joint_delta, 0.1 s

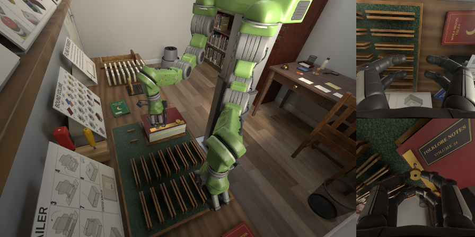R joints -37 25 42 44 77 -154 -131, 468 156 137, -17 10 -98, -53 -85 0, 18, tips 18 -17 145, 18 17 145, -18 5 141, -18 -5 141. L joints 44 7 73 28 126 139 -7, 436 546 142, 0 1 -100, -1 100 1, 36, tips 18 27 131, 18 -26 131, -18 -26 130, -18 26 131. Torso joints 725. Base. Camera 655 717 695, -33 -67 -66, -91 40 5

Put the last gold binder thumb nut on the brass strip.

R506508481506490510484485t500524488i500466482m500479488r500521488 L500500500500500500500499t500500501i500499500m500501500r500500500 B500500500
